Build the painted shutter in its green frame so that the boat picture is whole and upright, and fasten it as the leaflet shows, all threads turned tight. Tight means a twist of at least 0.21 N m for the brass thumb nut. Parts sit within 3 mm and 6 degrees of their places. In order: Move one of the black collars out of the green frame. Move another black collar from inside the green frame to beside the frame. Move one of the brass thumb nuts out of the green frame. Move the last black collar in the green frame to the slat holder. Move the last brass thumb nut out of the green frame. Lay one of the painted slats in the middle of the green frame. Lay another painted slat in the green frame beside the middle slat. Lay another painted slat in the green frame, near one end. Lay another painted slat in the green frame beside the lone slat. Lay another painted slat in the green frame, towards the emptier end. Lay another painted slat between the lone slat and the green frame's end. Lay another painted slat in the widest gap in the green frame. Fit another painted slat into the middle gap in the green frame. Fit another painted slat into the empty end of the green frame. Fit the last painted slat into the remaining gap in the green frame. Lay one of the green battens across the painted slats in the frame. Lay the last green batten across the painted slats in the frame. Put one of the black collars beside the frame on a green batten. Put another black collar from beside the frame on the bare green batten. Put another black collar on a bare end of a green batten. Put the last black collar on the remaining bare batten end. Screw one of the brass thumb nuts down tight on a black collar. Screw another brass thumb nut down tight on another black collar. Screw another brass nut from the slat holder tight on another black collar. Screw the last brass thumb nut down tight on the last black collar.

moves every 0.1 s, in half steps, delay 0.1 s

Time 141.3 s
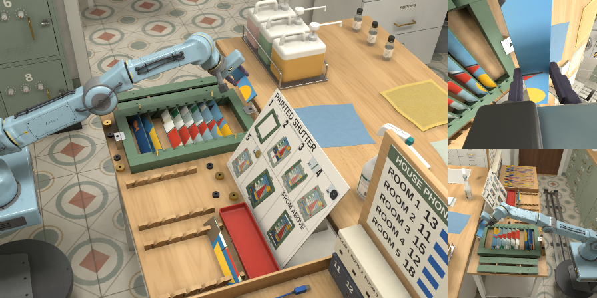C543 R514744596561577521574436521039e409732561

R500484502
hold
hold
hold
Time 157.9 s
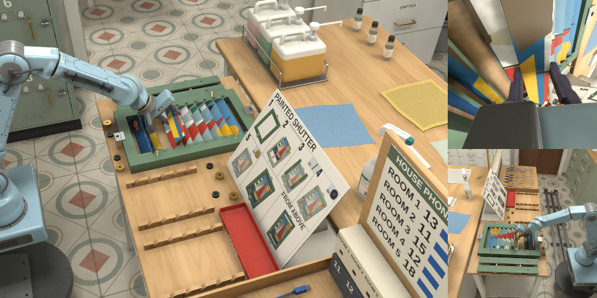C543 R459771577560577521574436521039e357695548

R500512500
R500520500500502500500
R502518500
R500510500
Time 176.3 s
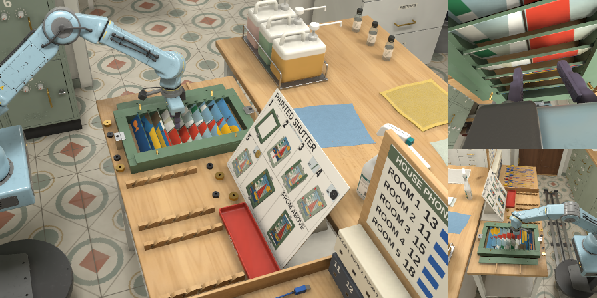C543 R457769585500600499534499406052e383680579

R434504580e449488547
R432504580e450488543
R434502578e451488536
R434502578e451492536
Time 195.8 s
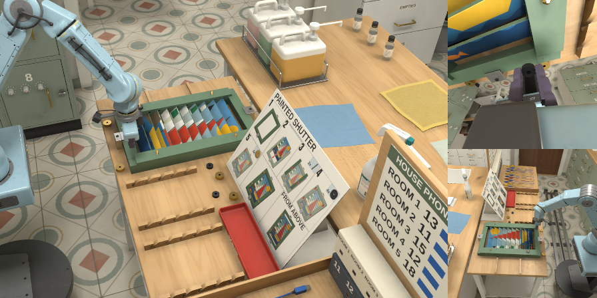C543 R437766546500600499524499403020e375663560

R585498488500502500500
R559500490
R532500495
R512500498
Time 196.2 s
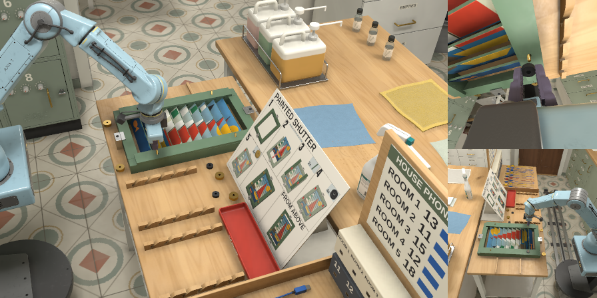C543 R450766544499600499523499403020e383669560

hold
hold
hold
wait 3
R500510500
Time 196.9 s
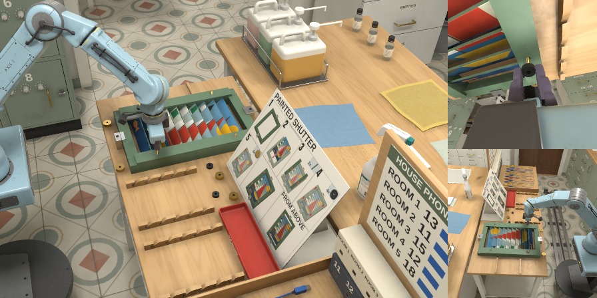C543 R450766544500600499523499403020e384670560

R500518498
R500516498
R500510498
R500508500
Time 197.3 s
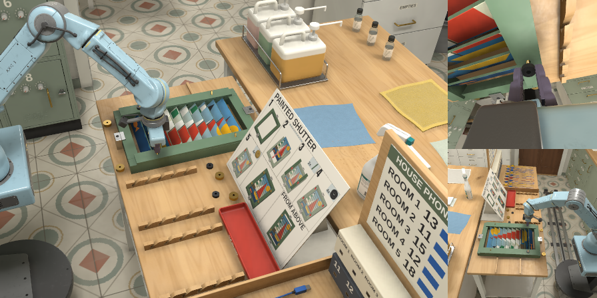C543 R450769544500600499523499403020e385671560

R500508500
R500510500
R500514500
R500514500
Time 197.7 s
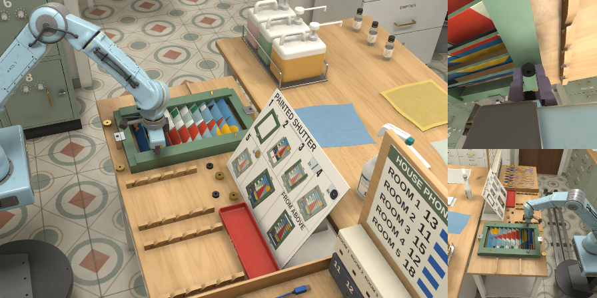C543 R450771544500600499523499403020e386672560

R500512500
R500508500
hold
hold
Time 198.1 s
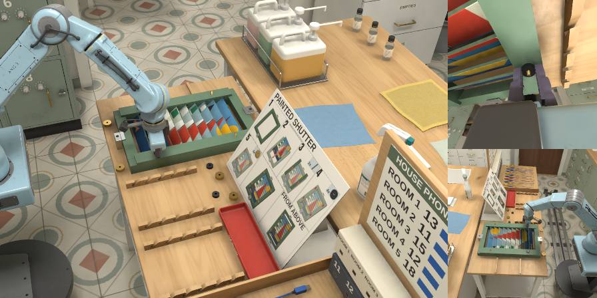C543 R450773544500600499523499403020e387673560

R500500500500502500511
hold
hold
hold
R500496500
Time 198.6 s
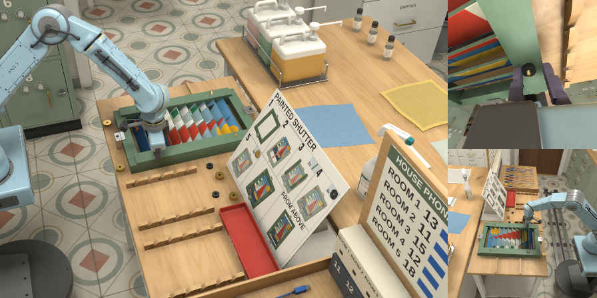C543 R450773544500600499522499403031e387673560

R500474502
R506458501
R533476480503500491500
R566504455503502483500
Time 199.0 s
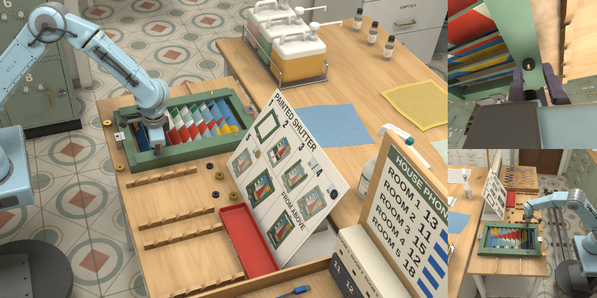C543 R452767544501600499523499403031e386671558

R579518440505504481500
R580520442505502481500
R582520442505502479500
R584520442505504479500e542542459
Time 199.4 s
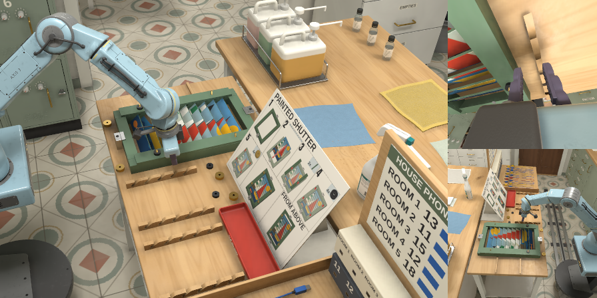C543 R466770533513599502521500402031e393676551

R580518442505504479500
R581520440503504479500
R579518440503504479500
R572518448505502481500
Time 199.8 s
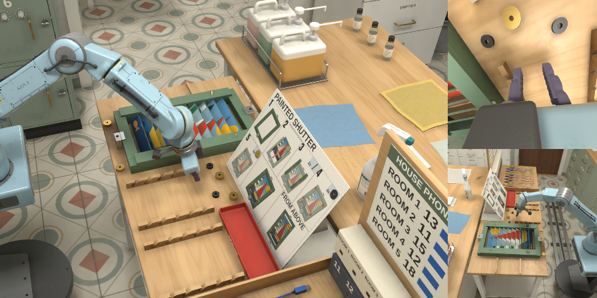C543 R486775519529596505518499402031e404688538

R554512461504502485500
R535508476502502489500
R517502491
R505502495
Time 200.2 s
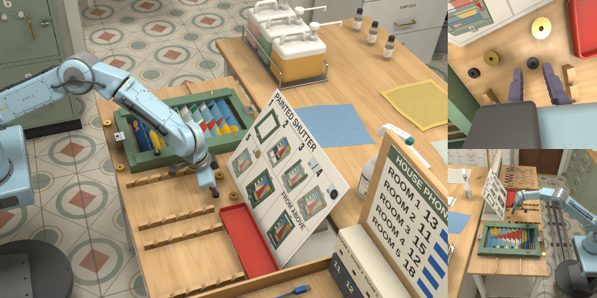C543 R496777511538592506517500401031e408694532

hold
hold
hold
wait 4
R498520500
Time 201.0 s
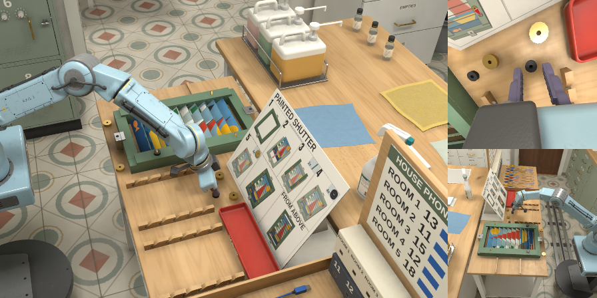C543 R497777511538592507517500401031e408694532

R496538499498498498500
R499532496
R499512496
R500504498
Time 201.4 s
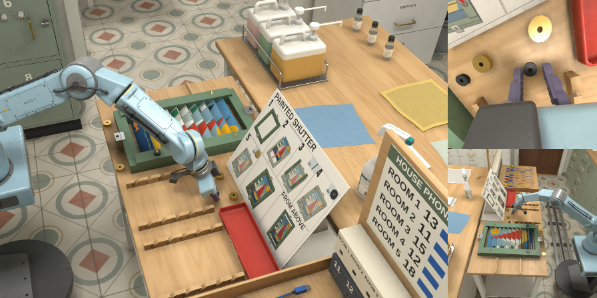C543 R496783511539592506518499402031e409696531

R500502500
hold
hold
R500500500500500500469
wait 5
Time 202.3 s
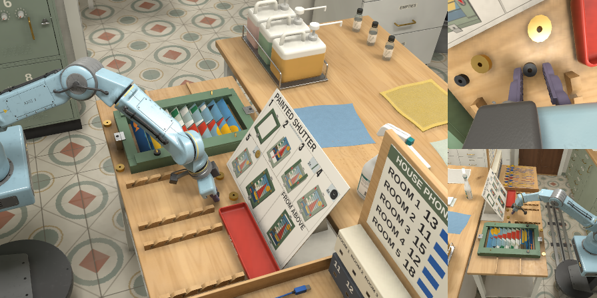C543 R496783510539592506518499402029e409696531

hold
hold
hold
hold
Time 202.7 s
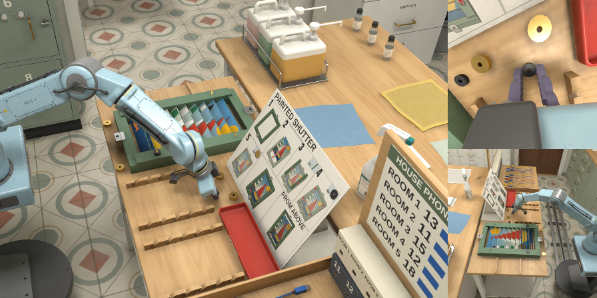C543 R496783510539592506518499402021e409696531

R500496500
R500476500
R498454502
R487434518
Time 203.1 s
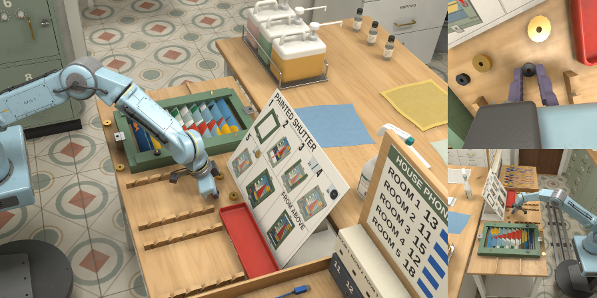C543 R496781510539592506518499402021e408695531

R478430538
R488444563
R505468580500500502500
R517486590e498510563
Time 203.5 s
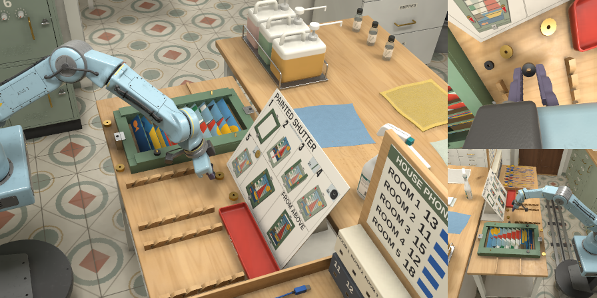C543 R494767521539592506518499402021e402686540

R521492592
R525498593
R529500591500502500500
R531500592
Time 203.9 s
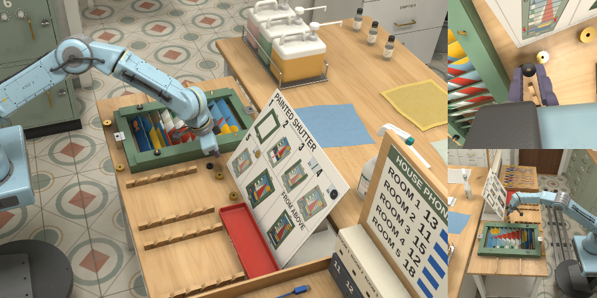C543 R499765541538592506517499402021e404691553

R535500588
R542500582
R546502571
R539500550
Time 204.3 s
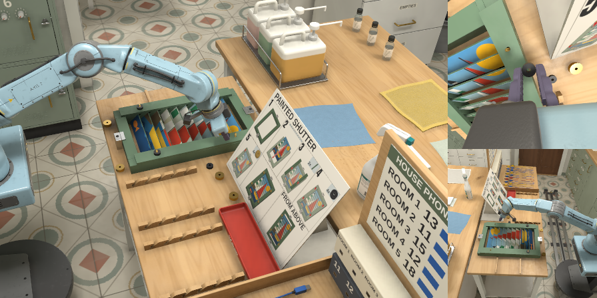C543 R506765558538592506517499401021e406700559

R527500530
hold
R505500503
hold
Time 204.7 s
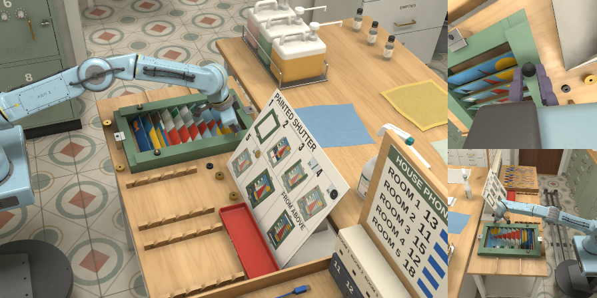C543 R512765566538592506517499401021e411711559

hold
hold
hold
hold
R498510498498500498500
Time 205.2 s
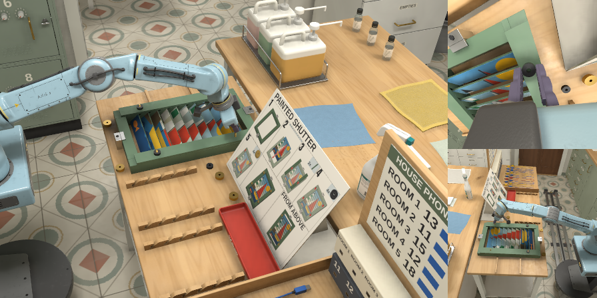C543 R512765566538592506517499401021e411711559

R497520496
R500518498
R500512498
R500508500
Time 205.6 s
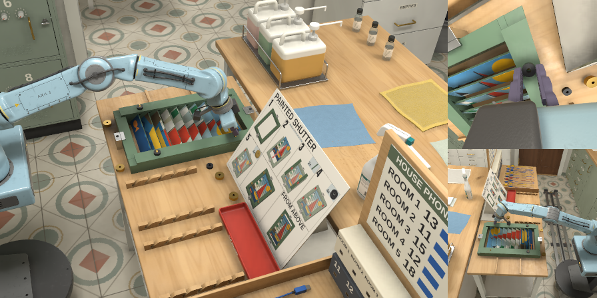C543 R512769565539592505517498401021e411711560

R500506502
R500510500
R500512500
R500512500
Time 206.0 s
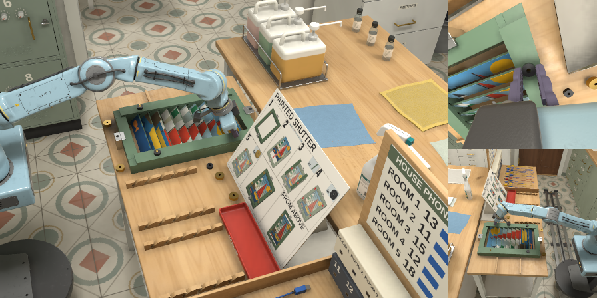C543 R512771565539592505517498401021e411712560

R500512500
R500508500
hold
hold
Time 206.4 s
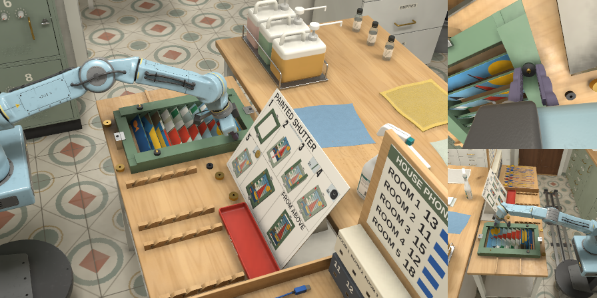C543 R512773565539592505517498401021e411713560

hold
R500500500498500500510
hold
R500500500500500500500
hold
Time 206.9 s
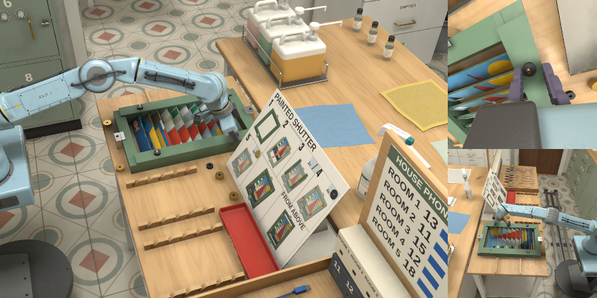C543 R512773565539592504517497401031e411713560

R500486502
R499462504
R491458495500494500500
R480478479500480500500
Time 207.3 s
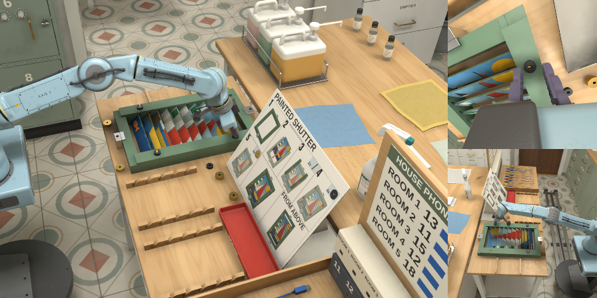C543 R511766565539592505518498402031e410709560

R470496464500470502500
R468500463502466502500
R468500465502468500500
R468500463500468500500e489458467
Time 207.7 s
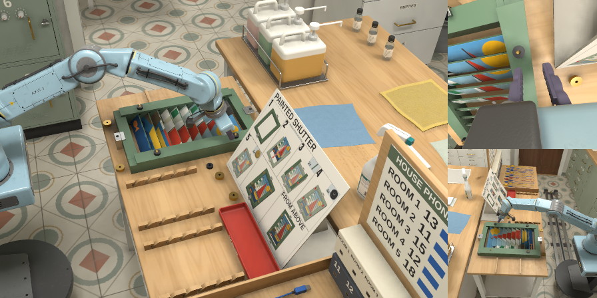C543 R504766557536592515541499409031e407697553

R466500463500468500500
R468504463500468502500
R468508463500468502500
R468512465502468500500
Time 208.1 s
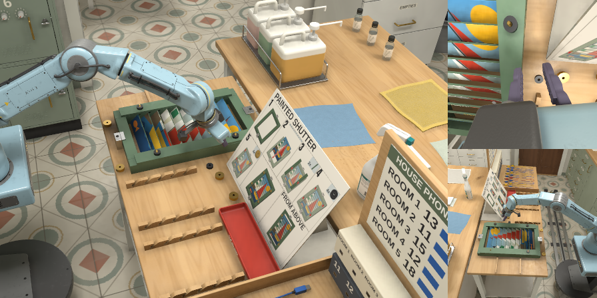C543 R497767549531592523562499422031e405690544

R468526465502468500500
R470542462500468500500
R475546470500474502500
R482536479500484502500
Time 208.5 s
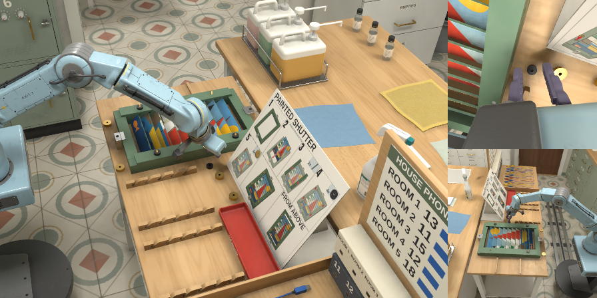C543 R490775542524592530578500438031e405690534

R490522487500492500500
R495510497500496500500
hold
hold
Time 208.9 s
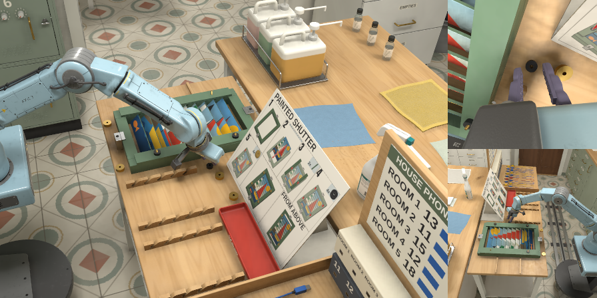C543 R489777541523592531581500441031e406691532

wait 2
R500520498
R501536496
R503530495
R504512497
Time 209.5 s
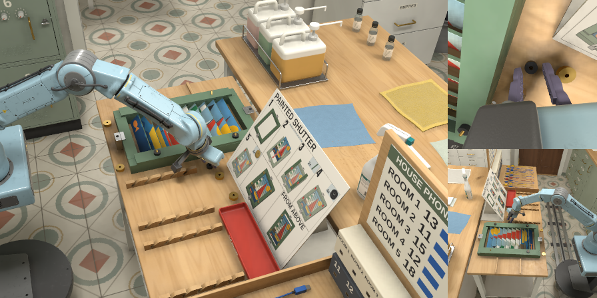C543 R489783540523592531581500441031e408694531

hold
hold
hold
R500500500498500500469
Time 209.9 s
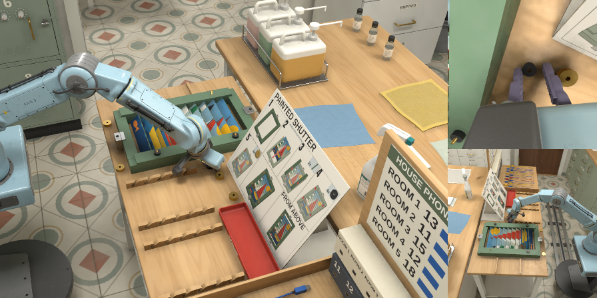C543 R490783540523592531581500441031e408694531

hold
hold
hold
hold
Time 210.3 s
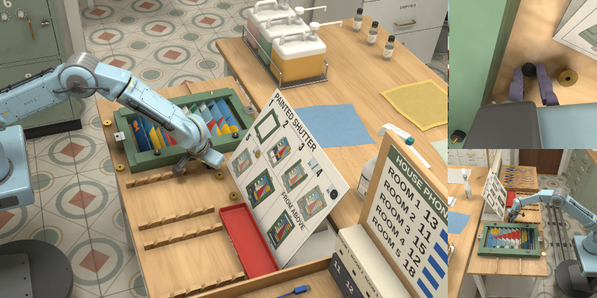C543 R490783540523592530581499441021e408694532

hold
R500498500
R500478500
R499454506
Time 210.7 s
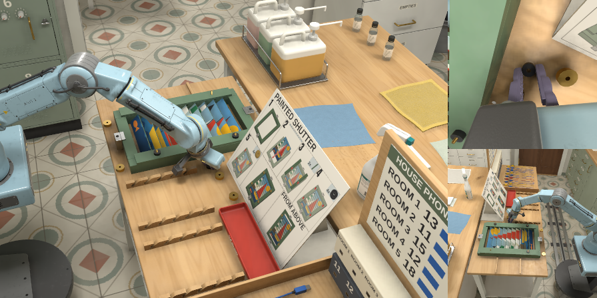C543 R490783540523593530581500441020e408694532

R499432531
R500426559
R500444585
R500468599e490494562
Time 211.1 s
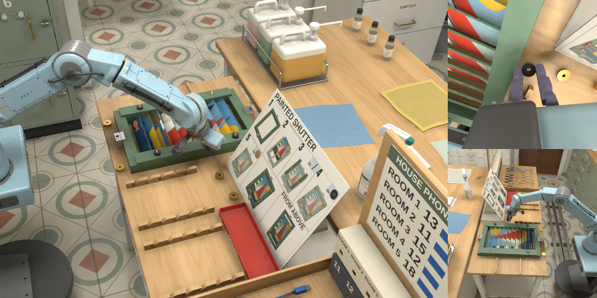C543 R490768548523592530581499441021e404687536

R501484607e493504566
R499494608e496510563
R501500607
R500500611502502500500
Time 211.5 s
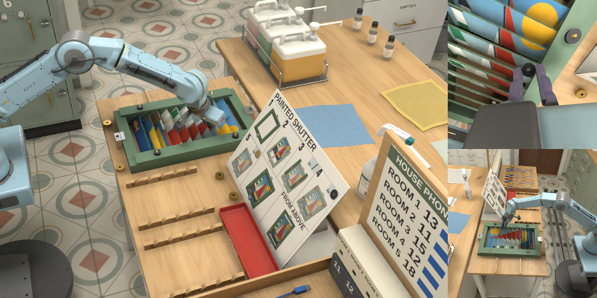C543 R490765575523593530581499441020e402689553

R500500609
R502500609
R502502609
R501500605
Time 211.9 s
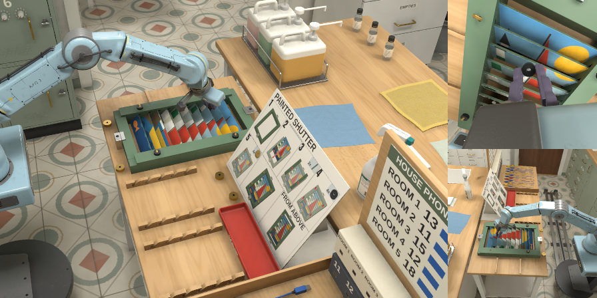C543 R490765599523592531580500440020e401695566

R501500603
R500500597
R500500575
R500500547
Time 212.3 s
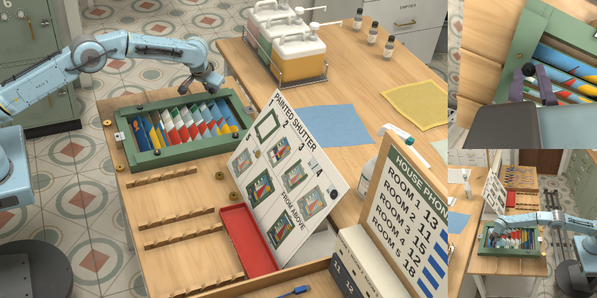C543 R490765620523592531580500441020e402706576

R501500520
R501500506
hold
hold
hold
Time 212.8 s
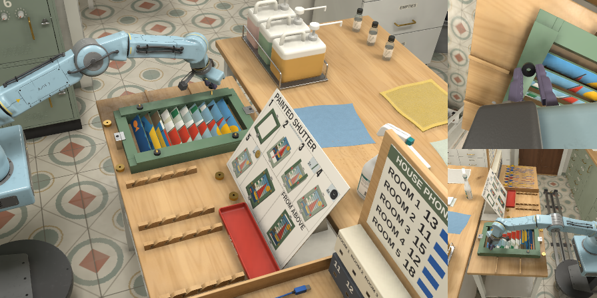C543 R490765622523592531580500441020e402709577

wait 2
R500508500
R502516498498502500500
R502516498
R500510500
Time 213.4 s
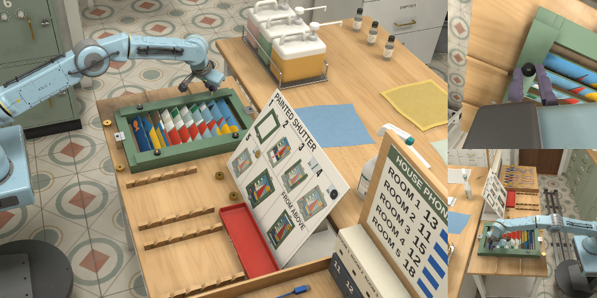C543 R490768622523593530580499440020e403709577

R500508500
R500508502
R500510500
R500510500
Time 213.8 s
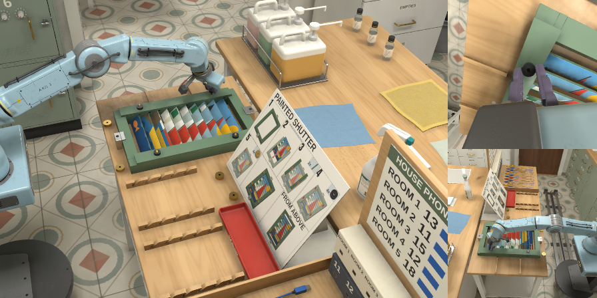C543 R490770622523593530580499440020e403710578

R500512500
R500514500
hold
hold
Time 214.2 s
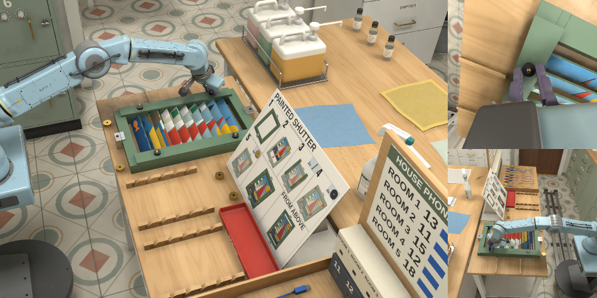C543 R490772622523592530580499440020e403711578

hold
R500500500500500500517
hold
hold
hold
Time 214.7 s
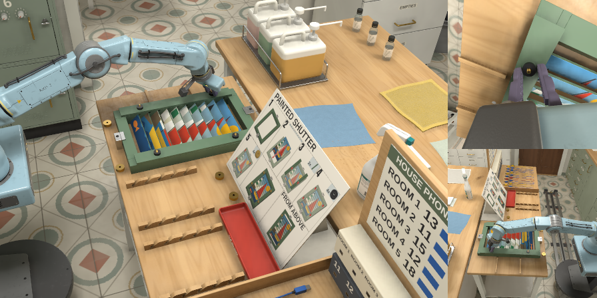C543 R490772622523592530580499440034e403711578

R500496500
R498476500
R492456501
R470460493498500502500
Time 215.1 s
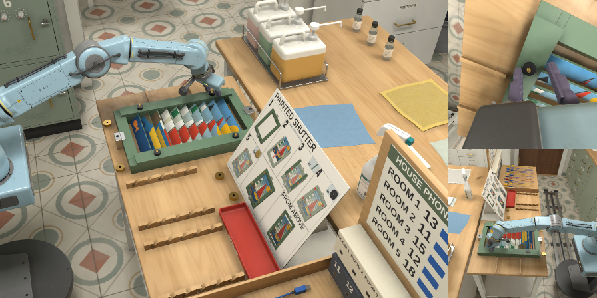C543 R490769622523592530580499440038e402708578

R448478482495500505500e457424511
R436486478493500505500e451422512
R423492474493500505500
R412496468491500508500
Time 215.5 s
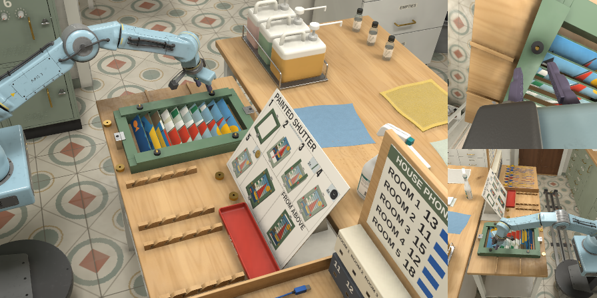C543 R478764619521594527580499440038e392690579

R403498465489502508500
R399500464489502508500
R395500465489502510500
R397502464487500510500
